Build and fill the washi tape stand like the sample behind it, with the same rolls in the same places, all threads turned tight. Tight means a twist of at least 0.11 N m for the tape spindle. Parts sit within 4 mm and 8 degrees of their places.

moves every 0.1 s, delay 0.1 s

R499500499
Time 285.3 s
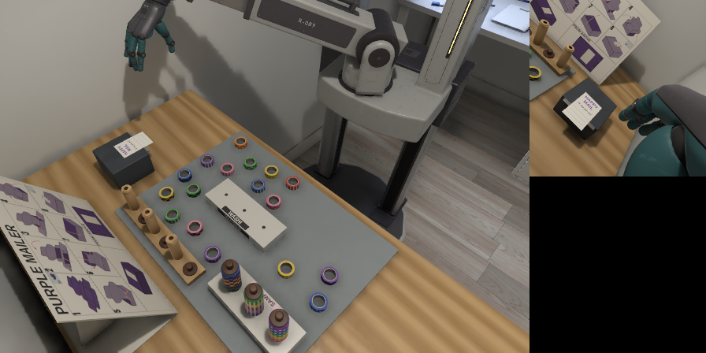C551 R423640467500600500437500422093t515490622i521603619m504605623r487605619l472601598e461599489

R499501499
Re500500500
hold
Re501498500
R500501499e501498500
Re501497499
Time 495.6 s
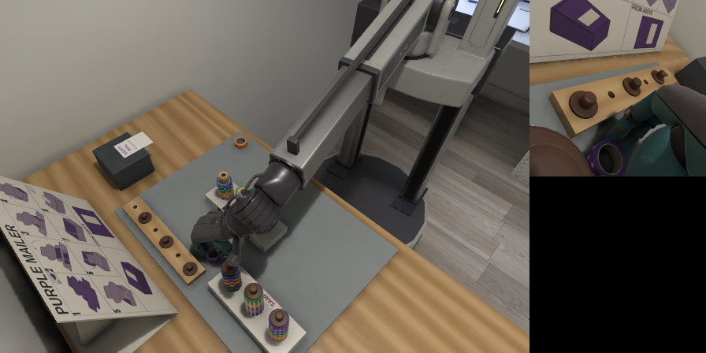C551 R465696352500600500406500534031t515522621i524569623m506568622r492530575l482531567e506643366

Rr500499496
R499494501500498500500r500499496l501500496
R500483503500495499500r500499496l500499496
R501470511500488499500
R502462524500478500500t502513497m500494498r500499496l500500497
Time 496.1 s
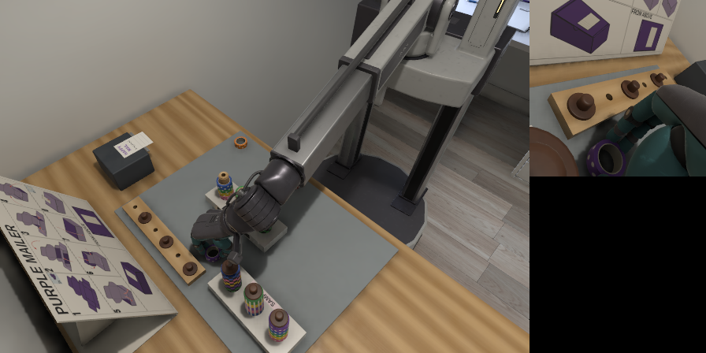C551 R465694352500600500405500531031t515523621i524569623m506568623r492529570l483531561e506641368

R503461534499469500500
R504464539499465500500r500500496
R505469541500465500500
R505473541500465500500
R505474543500465500500
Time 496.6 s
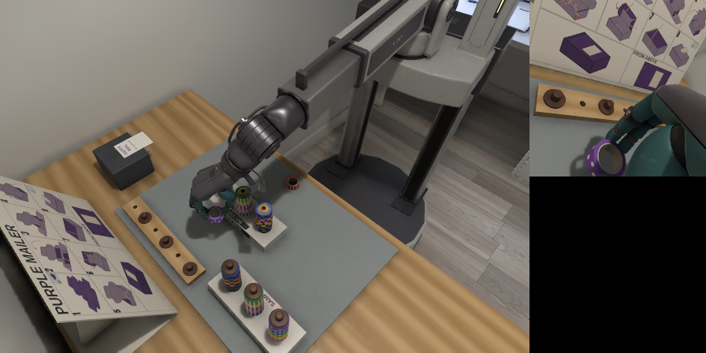C551 R467675369500600500402500479031t515523621i524569623m506567623r492528566l483531557e510624397

R505475546500466500500
R505478543500472500500
R503485534500481500500
R501491521500490499500
R500497509500496499500
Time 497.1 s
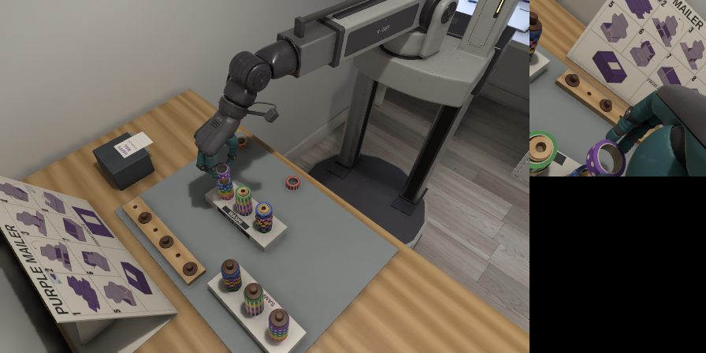C551 R470663390500600499426499433031t515523621i524569623m506567623r492528565l483531557e508615427

hold
R499501499501500500500
hold
hold
R499510499t500512498i499492499r500501498l501500500
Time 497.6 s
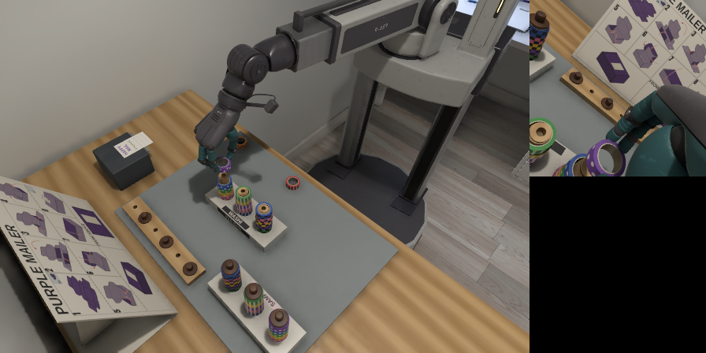C551 R470662392500600500428500430031t515523621i524569623m506567623r492528565l483531557e507614429

R498520499501500500500
R498523499
R498519499
R499517499t502509498i500494499m500495499r499500498
R500514500t502508498i500495499m500496499
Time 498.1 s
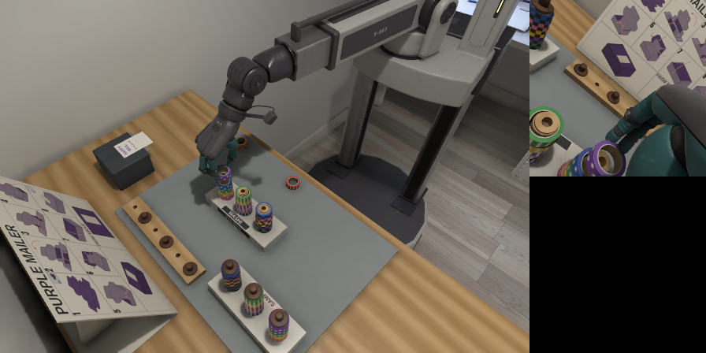C551 R470670392500600501428500430031t514522622i524569623m506567623r492529565l483531557e507620429

R500509500t501507498
Rt501506499m500497499l500500501
Rt501509498
Rt501513497i499494499m500496499
Rt501510498i499495499r500500499
